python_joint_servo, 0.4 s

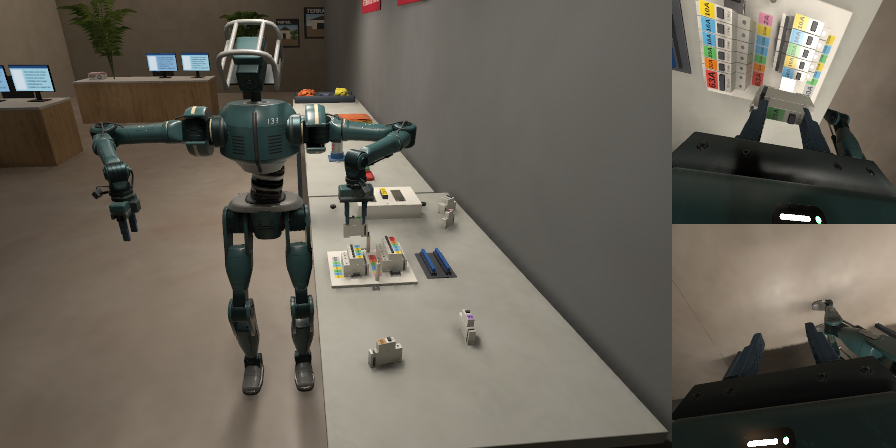R joints 109 91 -120 120 -96 81 -61, 330 -413 145, -1 -1 -100, -100 0 1, 58. L joints 78 81 -85 127 -96 86 48, 338 331 166, 0 0 -100, 3 -100 0, 43. Torso joints 487. Base. Camera 1630 165 752, -90 7 -42, 8 100 0
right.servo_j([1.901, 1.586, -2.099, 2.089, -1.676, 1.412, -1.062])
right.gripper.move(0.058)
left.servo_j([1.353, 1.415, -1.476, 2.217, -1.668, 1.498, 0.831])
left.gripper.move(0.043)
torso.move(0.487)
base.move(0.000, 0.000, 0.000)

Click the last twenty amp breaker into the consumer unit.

right.servo_j([1.901, 1.586, -2.100, 2.088, -1.675, 1.411, -1.063])
left.servo_j([1.351, 1.368, -1.472, 2.216, -1.677, 1.506, 0.852])
left.gripper.move(0.032)
